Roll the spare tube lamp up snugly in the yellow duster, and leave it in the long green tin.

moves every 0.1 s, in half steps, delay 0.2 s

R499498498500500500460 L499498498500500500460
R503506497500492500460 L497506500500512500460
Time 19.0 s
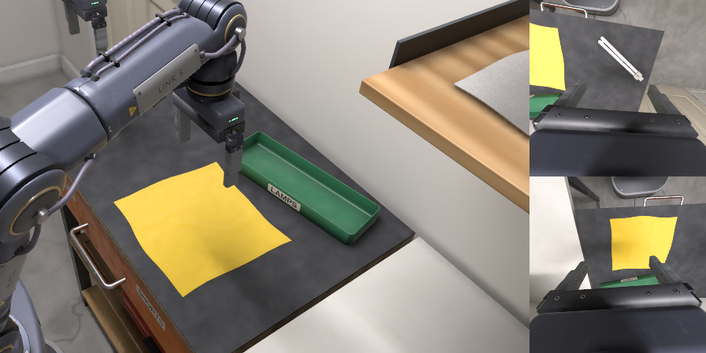C543 R495638403500600500434500575110e451590338 L425649497500600500434500575110e360593454

R512518498500480500460 L498516501500530500460
R521530501500468500500 L495528504500546500500
R530540501500460500460 L495540507500558500500
R536550499500456500460 L495550507500564500460
R540558501502454499460 L494558508500570500463
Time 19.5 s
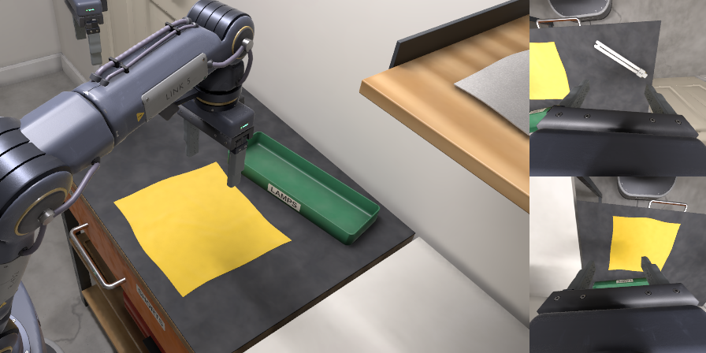C543 R498642403500600500422500563074e452591339 L425653498500600500454500589092e360593455

R544564500502448499473 L492564509500576500500
R544562500500446500500 L493564511502578499500
R544564500500444500500 L493566511502582499500
R545562501502444499500 L493564511500582500500
R545562501500444497500 L492564509500582500500
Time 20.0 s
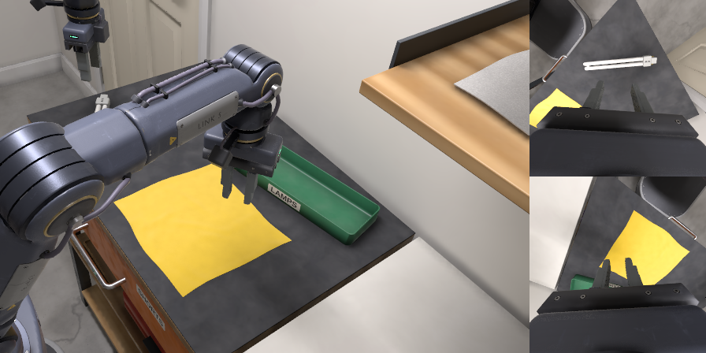C543 R509658403499600500403499523026e459594342 L424669501500600500519500598048e359595458

R545564501499444498500 L492564509500582500500
R543562501500446500500 L494562508500582500500
R540556501502448499500 L495554509500576500500
R536550499502450499500 L494548508502574499500
R528542500500454500500 L494540505499566498500
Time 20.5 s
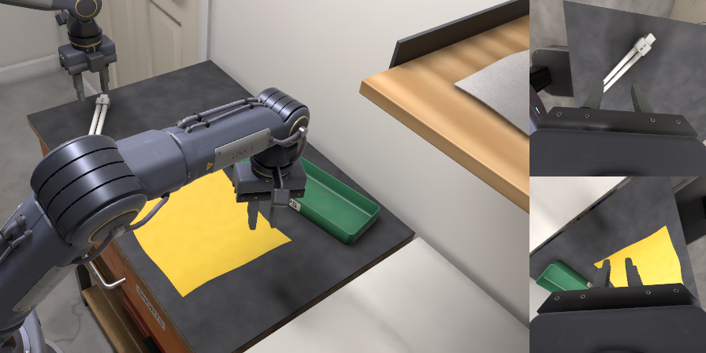C543 R521675404499600500404499473026e468600347 L422686504500600500580500560048e359599465

R526534500500460500500 L495534504500560500500
R521528501502464499500 L498528504500554500500
R513516500502476499500 L497516503502536499500
R504506499 L497506500500516500500
R499500498500498500500 L499500498500504500500
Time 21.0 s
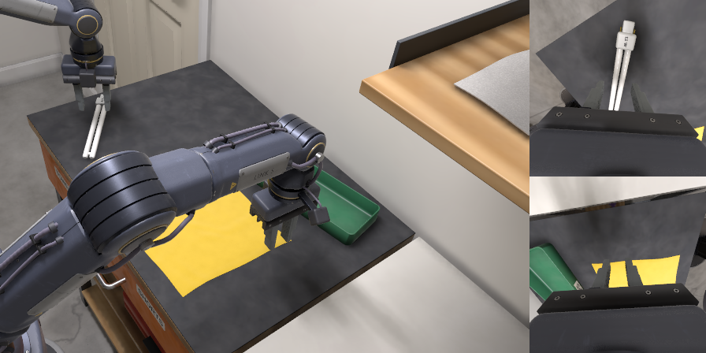C543 R529685404500600500420500440026e476606349 L421696505500600500600500510048e360603470

hold
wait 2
L497498500
R496496498 L496496498
hold
hold
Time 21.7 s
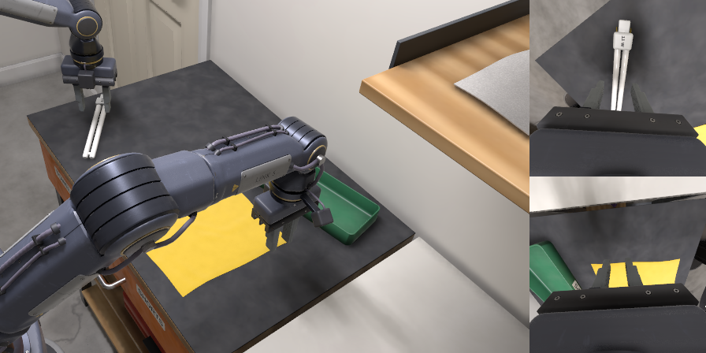C543 R529685404500600500421500438026e476607349 L421696505500600500600500506048e359604471

hold
L500514500
L500528500
L500538500
L502538499
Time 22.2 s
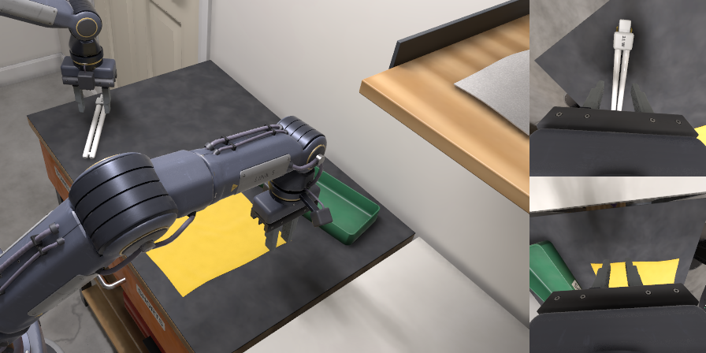C543 R529685404500600500421500438026e476607348 L421698505500600500600500506048e359604471

L502534499
L502524499
hold
L499502498
hold
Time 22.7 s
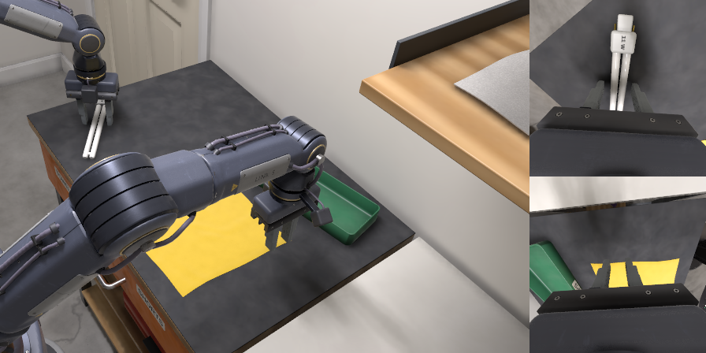C543 R529685404500600500421500438026e476607348 L422707505500600500600500506048e362607474

L500498500500500500477
L500498500
hold
hold
hold
hold
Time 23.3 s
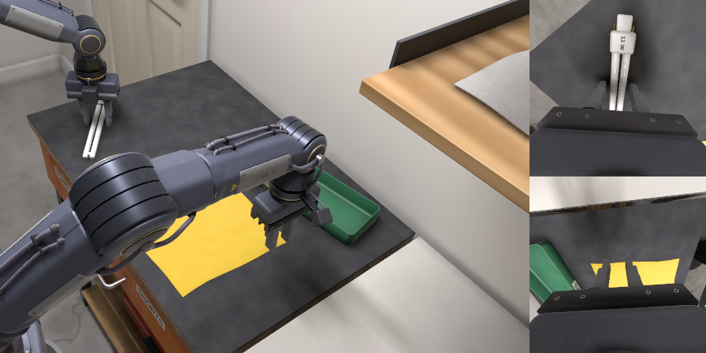C543 R529685404500600500421500438026e476607348 L422707506500600500600500506034e362607474

L497490500
L497472500
L499454498
L500446497
L500454497
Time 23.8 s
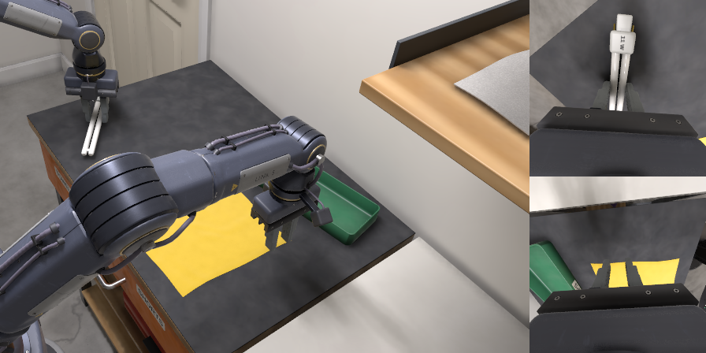C543 R529685404500600500421500438026e476607348 L422703506500600500600500506028e362607473

L499478498
hold
hold
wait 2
L516494484500494500500
L533488468500488500500
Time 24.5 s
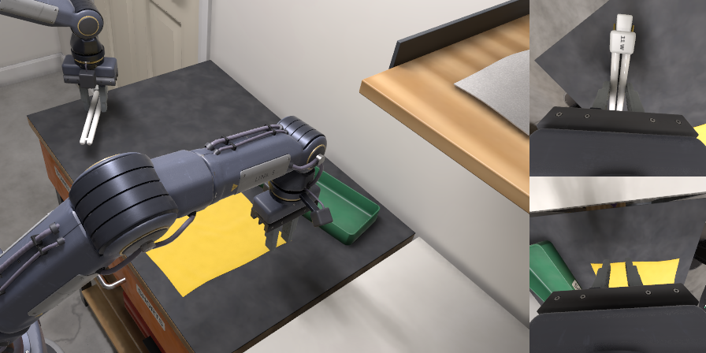C543 R529685404500600500421500438026e476607348 L422696505500600500600500506028e360604471

L556482449500484500500
L567480437502484499500
L578482428502482499500
L581486425500480500500
L584492426500478500500
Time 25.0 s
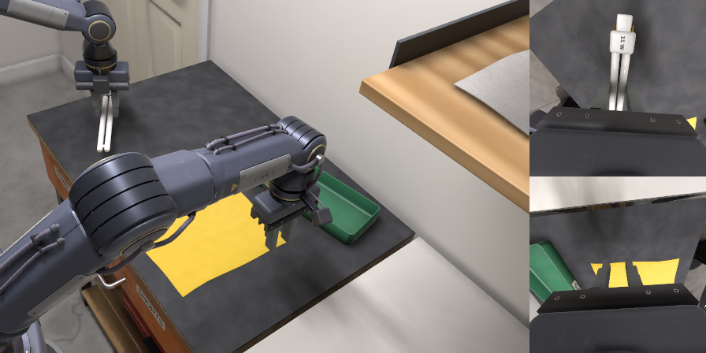C543 R529685404500600500421500438026e476607348 L432693496500600500599500516028e366603469

L583496424500478500500
L584498423499476498500
L582502427499476498500
L584504426499476498500
L581504425500478500500
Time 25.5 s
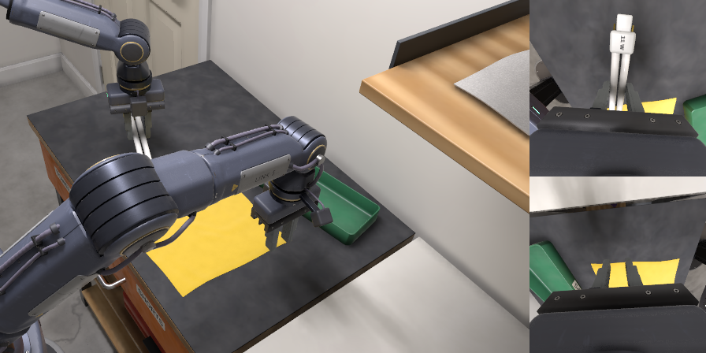C543 R529685404500600500421500438026e476607349 L454692477500600500594500535028e382605465

L583502424500478500500
L584502423500480500500
L582502427502482499500
L579504429500484497500
L570514437499488498500
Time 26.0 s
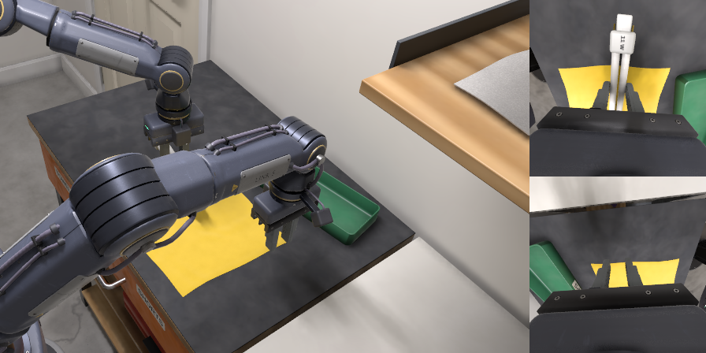C543 R529685404500600500421500438026e476607348 L477693457499600500584501554028e402612456

L556526449500492500500
L538542464
L523550478500498497500
L510546490
L502534496499500498517
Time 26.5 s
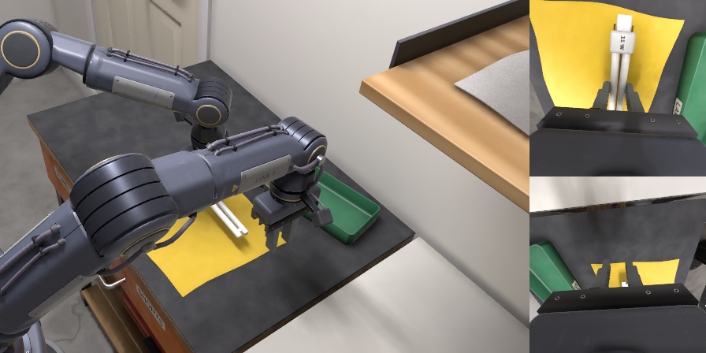C543 R529685404500600500421500438026e476607348 L494698442499600500579501562028e417622445

L497516500
L498506501
hold
hold
hold
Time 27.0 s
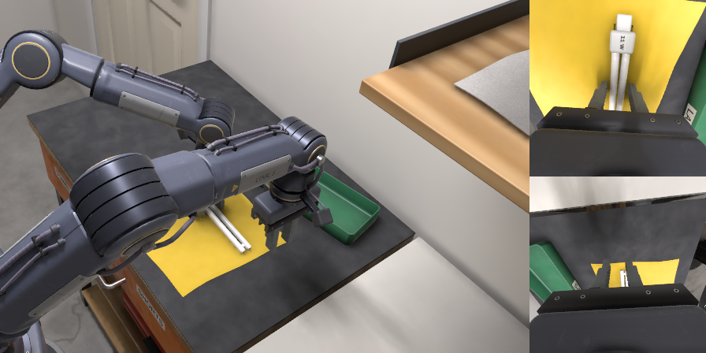C543 R529685404500600500421500438026e476607348 L495706441500600500579500562044e420626445

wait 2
R497504513 L497476500
R499510527 L497456503
R500516541 L498450510
R502520550 L498458523500500500481
R503526560 L498474545
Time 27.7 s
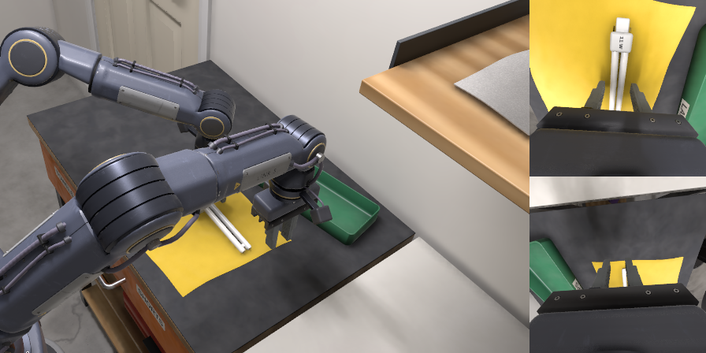C543 R529687407500600500421500438026e477608350 L495701441500600500579500562045e419624445

R504528564 L502488568
R503530563 L501498590
R502530553 L502502597
R500532541 L500508591
R500534531 L500514575
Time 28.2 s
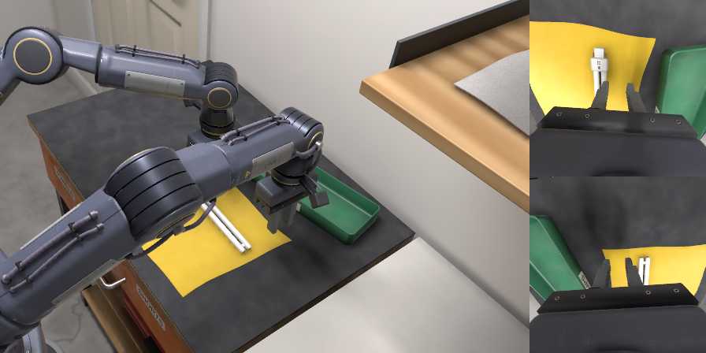C543 R530694423499600500421500438026e482616362 L496697457500600499579501562026e418626449

R500530518 L500524550
R499524508 L499530527
R497514503 L499522511
R497504500
L497498500
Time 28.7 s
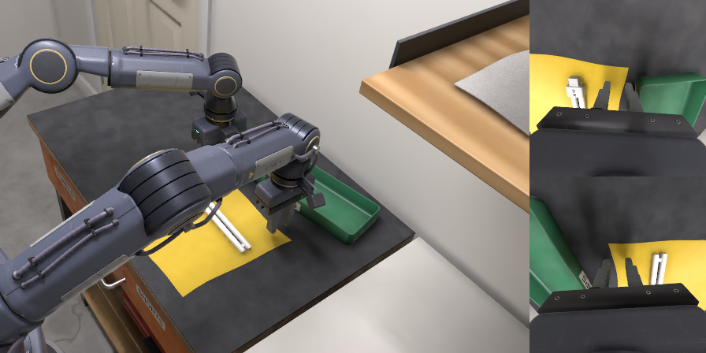C543 R531702429500600500421500438026e484622369 L497702472500600499579501562026e420635455

hold
R497500500 L497500500
R496512498 L500510500
R496522498 L500522500
R496522498 L500522500
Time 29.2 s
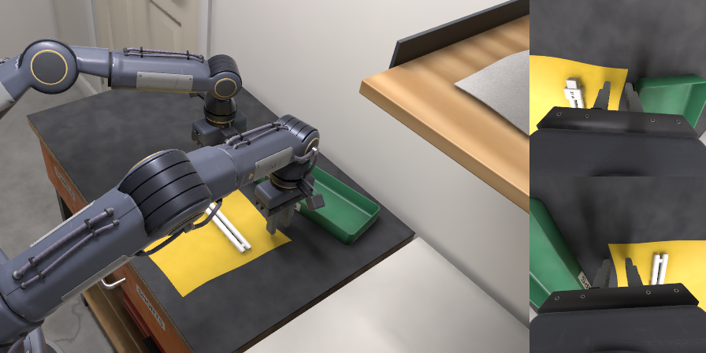C543 R531703429500600500421500438026e484622369 L497703472500600500579500562026e420635455

R497514500 L497516500
R499508498 L497508500
R499506498500500500474 L497506500500500500475
L497506500
R499504498
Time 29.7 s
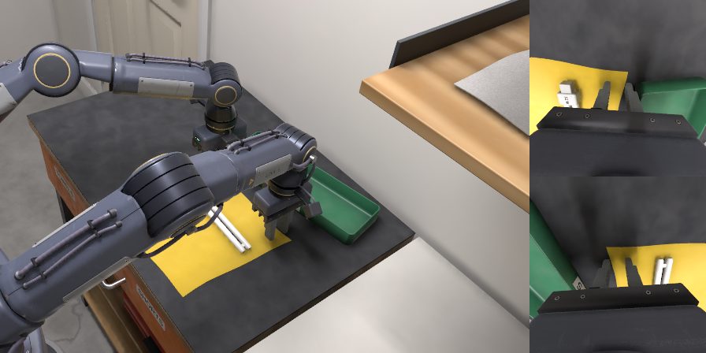C543 R530707429500600500421500438026e485623369 L497707472500600500579500562026e421637455

hold
hold
hold
hold
L496506498500500500500
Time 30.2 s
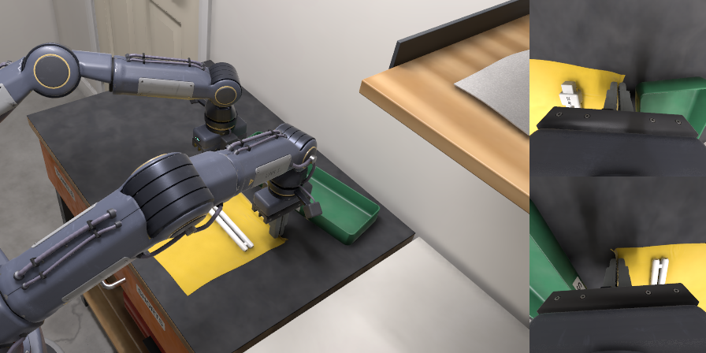C543 R530707429500600500421500438002e485624369 L497707472500600500579500562002e421637455

hold
hold
R493484495 L492486494
R487464490 L485466489
R478444482 L476444483
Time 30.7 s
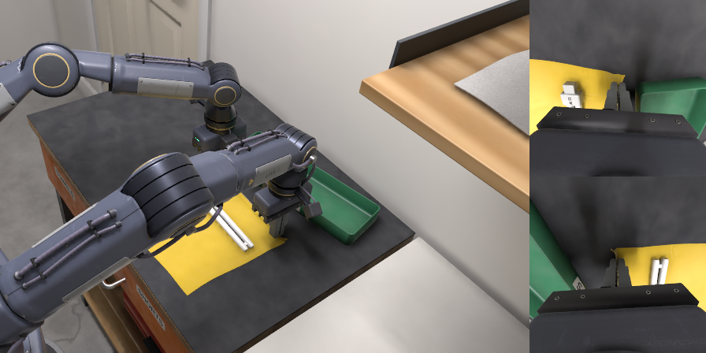C543 R530707429500600500421500438002e485624369 L497707472500600500579500562002e421637455

R468438477 L469438479
R459448469 L460448471
R451464463 L452460464
R447484461 L447478461
R448500460 L446496459
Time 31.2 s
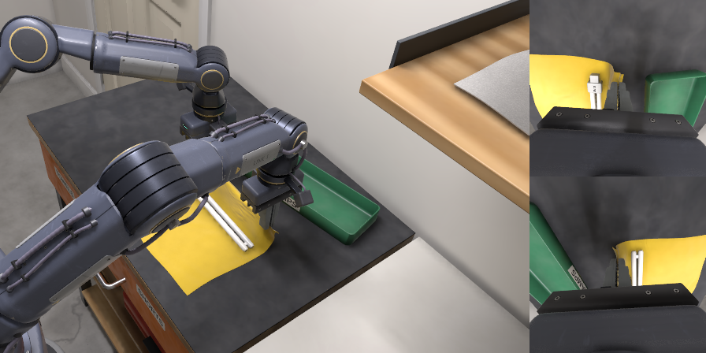C543 R523695423500600500421500438002e480614362 L490695466500600500579500562002e414625455

R455520464 L448518462e465470508
R463534471 L458532468
R472538479 L468536477
R480530485500500500514 L476528483500500500514
R488518492 L485516491
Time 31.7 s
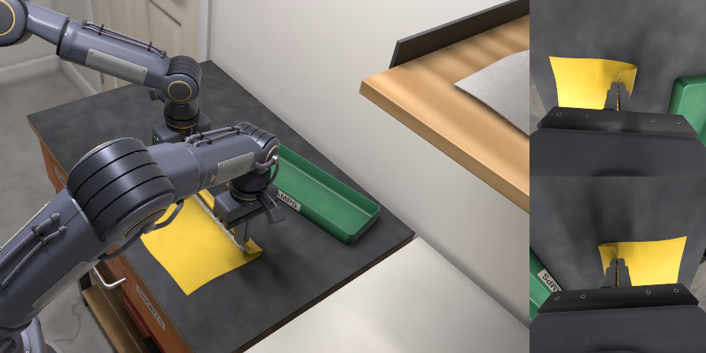C543 R512699414500600500421500438002e474606354 L478698457500600500579500562002e404614456

hold
L497500500
hold
hold
hold
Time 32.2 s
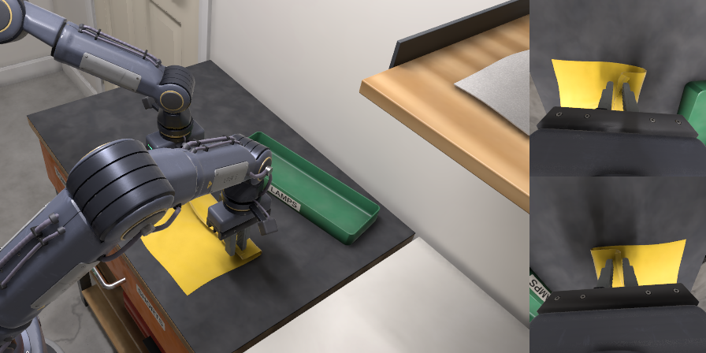C543 R510702413500600500421500438016e474606353 L476701456500600500579500562016e403613456

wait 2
R485494489499500498510 L485494489500500500510
R470490476 L470490476
R450484461 L451486463
R438484453 L439486454
R431484448 L432488449
R434488448 L434492448
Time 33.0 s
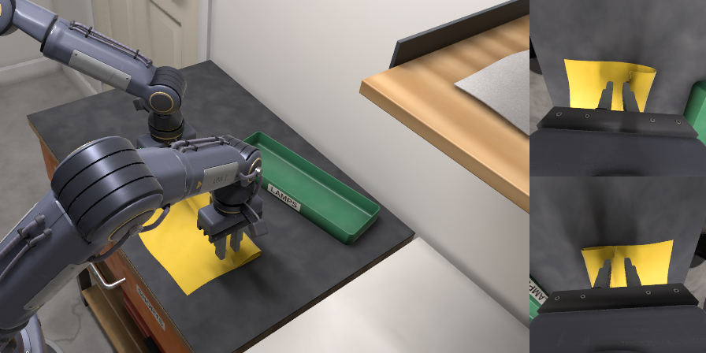C543 R505701408500600500421500438026e471602349 L470699451500600500579500562022e399609455

R443494456 L443500456
R452502464 L452508464
R468514477 L468518477
R481524487 L481524487
R492518494 L493518495
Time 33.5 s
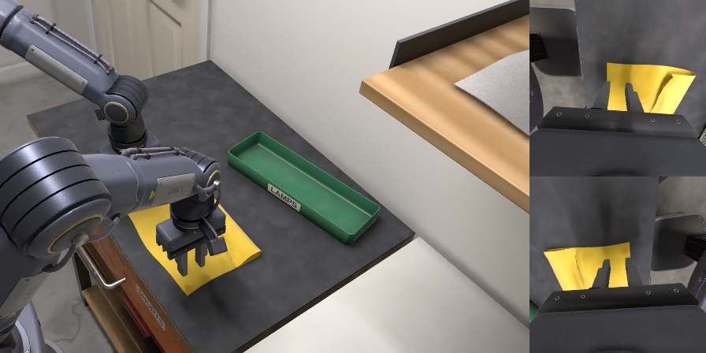C543 R489699396501600500421500438026e460595338 L455699439500600500579500562026e388600451

hold
hold
hold
R500512500 L501512502
R501524502 L503524503
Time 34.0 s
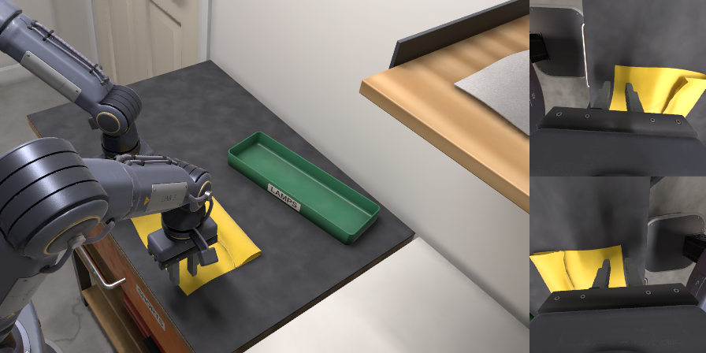C543 R487702394500600500421500438026e460595338 L453702438500600500579500562026e389601451

R501524502 L503524503
R500514500 L500514500
R499508498 L499508498
R497506500500500500474 L496506498500500500474
R497504500 L497504500
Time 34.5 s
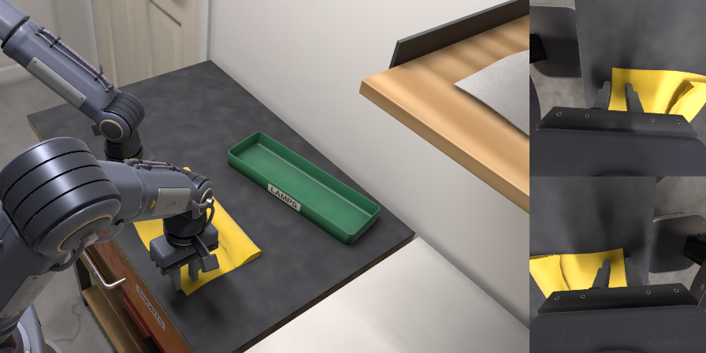C543 R487707395500600500421500438026e463597341 L454707438500600500579500562026e391602452

L497504500
hold
hold
hold
hold
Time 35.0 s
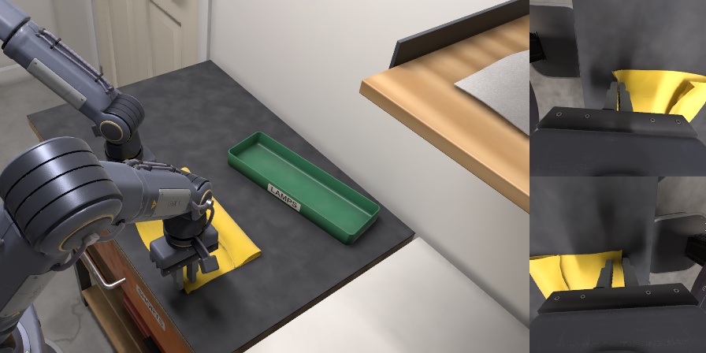C543 R488707395501600500421501438009e463597341 L454707438501600500579499562002e392602452

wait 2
R501482502 L498484501
R508460506 L505460506
R518432516 L518432516
R526418522 L529418523
R538412531 L540414532
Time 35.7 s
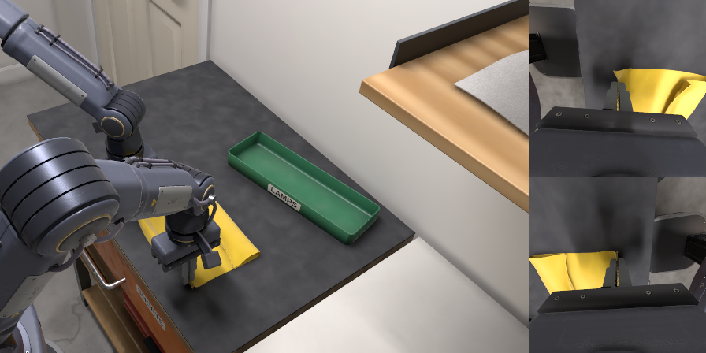C543 R489704396500600500421500438002e462596340 L455704439500600500579500562002e391602452

R549420540 L549420540
R562434550 L562434550
R570450556 L571452555
R578472563 L579472562
R579494564502500499500 L579494564
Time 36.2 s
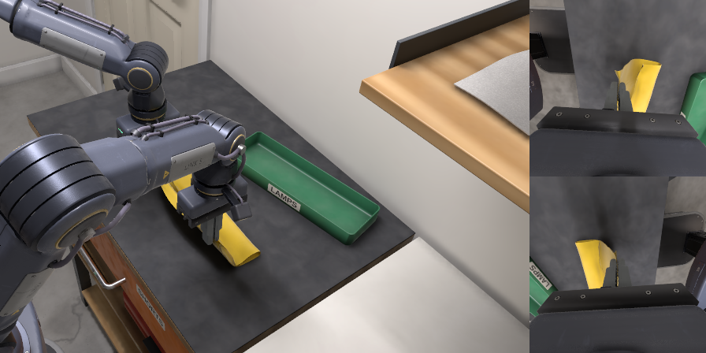C543 R500683405500600500421500438002e463596342 L466683448500600500579500562002e391603452

R581518563 L579518564
R573538557 L571540558
R559560547 L558560548
R542572535 L541570534
R529572523 L524570519
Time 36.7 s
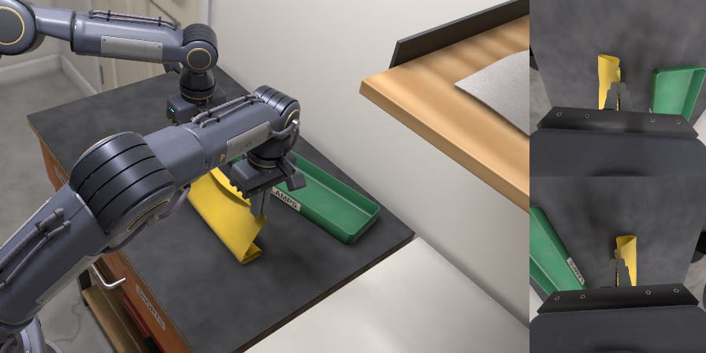C543 R521684421499600500421499438002e476608359 L487684464499600499579501562002e410619454

R520568515 L515568511
R512552508 L508554506
R505536506500500500518 L504538505500500500518
R501520504 L500520503
L497508500
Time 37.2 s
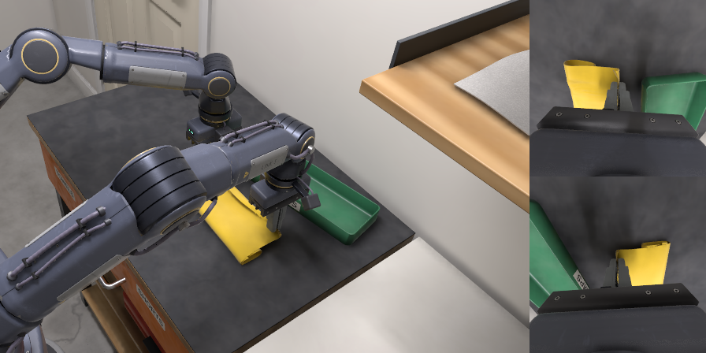C543 R529702427500600500421500438002e483619367 L494702470499600500579501562002e418631456

hold
hold
hold
hold
hold
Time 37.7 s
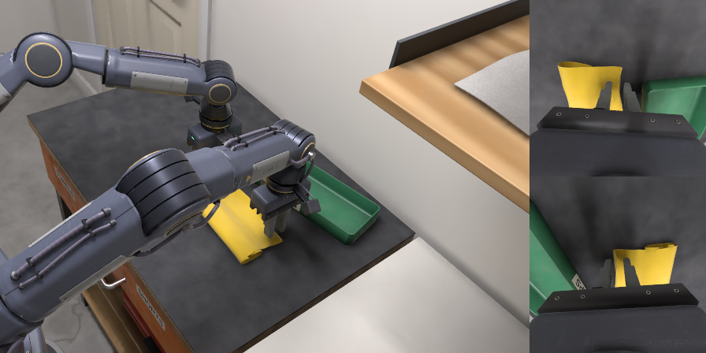C543 R529704427500600500421500438020e484621368 L494705470499600500579501562020e418632456

R500480500 L498476501
R500462503 L501454504
R495450507 L492440509
R486452509500500500540 L476444515500500500530
R469460513500500500540 L449450524
R451474519500500497540 L427462531
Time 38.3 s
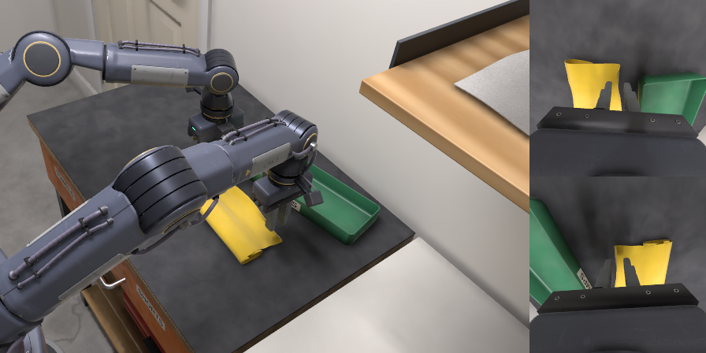C543 R529698428500600500421500438020e482620368 L494697471499600500579500562020e418631455

R428486526499500498540 L407468541
R418494529500500500538 L399470542
R412498531 L398470543
R413496530 L398470543
R421498527e484488508 L405472539500500500500
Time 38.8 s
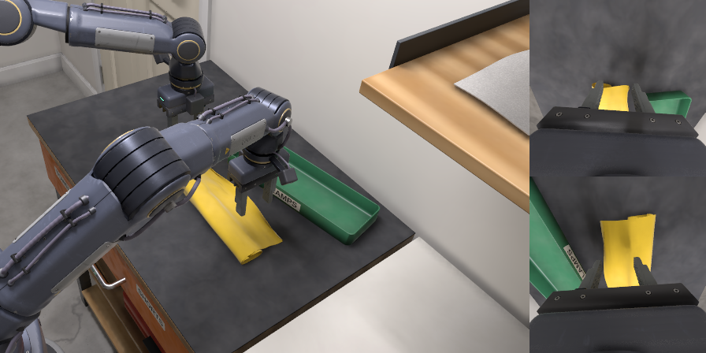C543 R515693434500600500421500438063e476613368 L476687480500600500579500562050e400615462

R437502521 L419474533
R453512515 L434480526
R469516510 L451486519
R484512503 L472492510
R494504499
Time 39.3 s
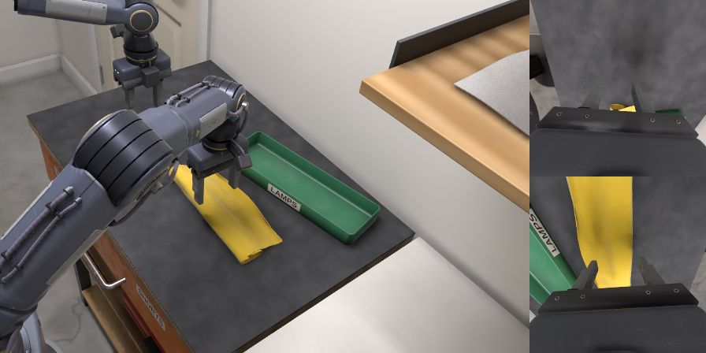C543 R497693440500600500421500438072e472609370 L453681489500600500579500562050e380605465

hold
hold
hold
R499514498500500500497
R496528498500502500500
R496540498
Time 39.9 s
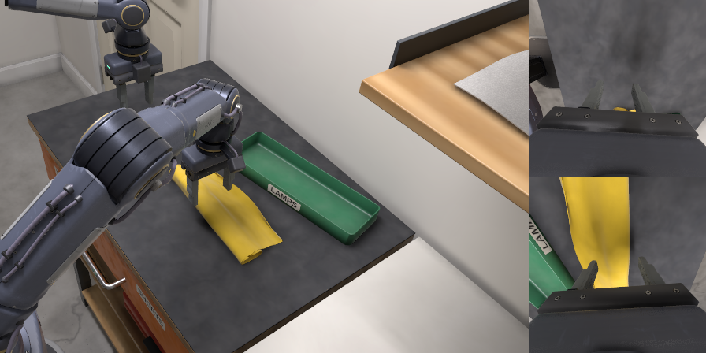C543 R495695441500600500421500438072e471609371 L450680491500600500579500562050e378604465

R496540498
R496536498 L499498498
R496524498500502500500
R496512498
hold
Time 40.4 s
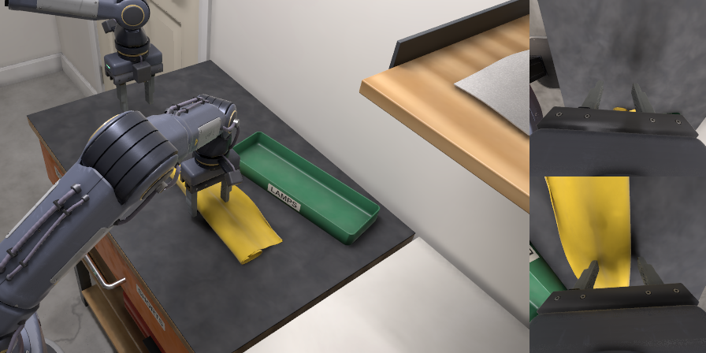C543 R495704441500600500421500439069e473612373 L450680491500600500579500562050e378604465

hold
R499498498502500499460
hold
R499498498500500500500 L499498498
hold
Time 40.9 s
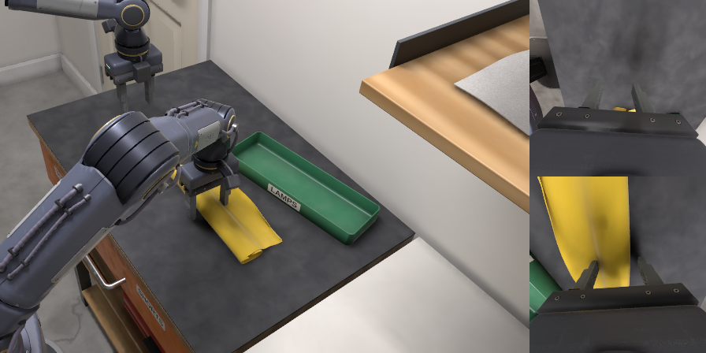C543 R494706441500600500420500440069e473612374 L450680491500600500579500562050e378604465

hold
hold
hold
hold
R499498498
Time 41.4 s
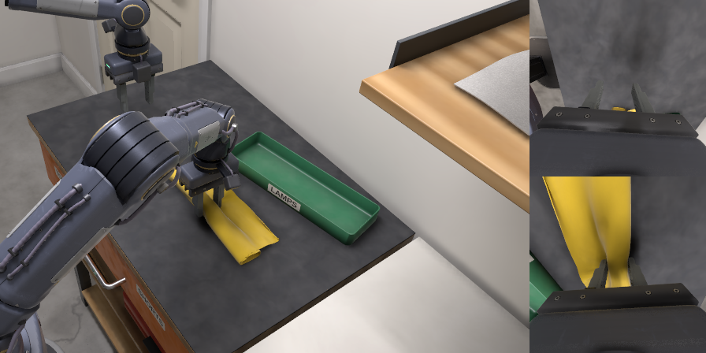C543 R494706441500600500420500440032e473612374 L450680491500600500579500562050e378604465

R499482498500500500495
R499464498
R499442498
R499430498
R499432498
